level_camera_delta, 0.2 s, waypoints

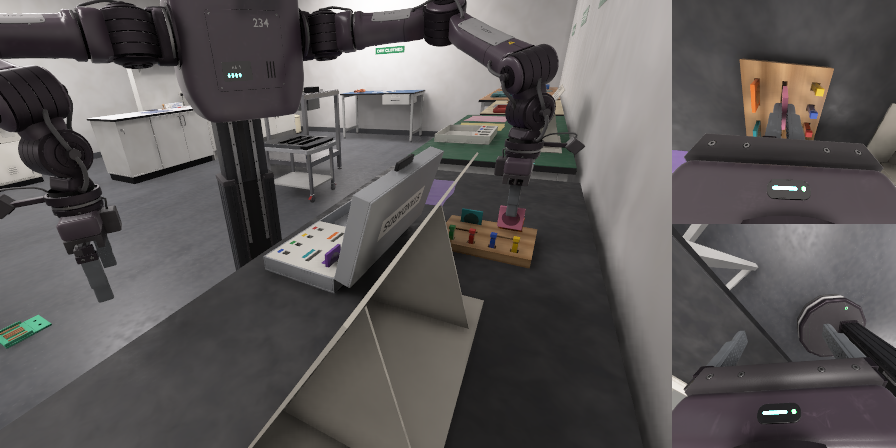R -404 294 474, 0 100 0, -49 0 87, 110. L 374 297 678, 1 100 0, -53 0 -85, 6. Base. Camera 388, -2 42 91, 100 5 0

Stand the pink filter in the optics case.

R500500500500500500500 L490456498501499501494 B500500500
